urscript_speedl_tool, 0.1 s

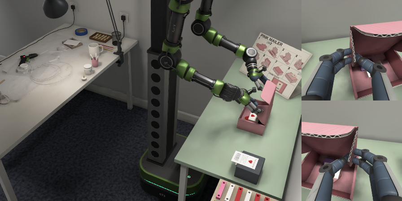R 581 1094 1360, 78 58 -21, -23 -4 -97, 0, tips 0 -7 145, 12 12 145, -12 6 145. L 676 1094 1541, 60 59 -54, -69 3 -73, 0, tips 0 10 144, 12 -8 146, -12 -4 144. Base. Camera 2052, 0 60 80, 100 0 0

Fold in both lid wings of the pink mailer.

speedl(in_tool([-0.109, -0.011, -0.032, 0.27, 0.74, 0.23]), a=5) # right
rq_move(255) # right
set_thumb([0.000, 0.000, 0.000]) # right
set_index([0.000, 0.000, 0.000]) # right
set_middle([0.000, 0.000, 0.000]) # right
speedl(in_tool([-0.108, 0.011, -0.030, -0.22, 0.72, -0.19]), a=5) # left
rq_move(255) # left
set_thumb([0.000, 0.000, 0.000]) # left
set_index([0.000, 0.000, 0.000]) # left
set_middle([0.000, -0.011, 0.017]) # left
set_base([0.000, 0.000, 0.00])
